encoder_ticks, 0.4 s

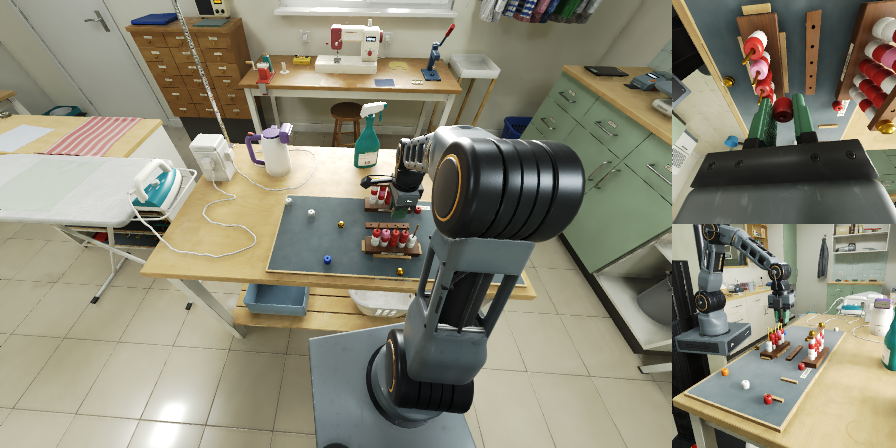R joints 14 13 112 0 54 -97, 453 -96 159, 1 0 -100, 99 -12 1, 23. Torso joints 510. Base. Camera 15 154 672, 63 -10 -77, -16 -99 0
2205,2197,3322,2051,2666,942,23,510,0,0,2048

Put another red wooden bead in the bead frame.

2309,2143,3371,2049,2677,908,0,510,0,0,2048
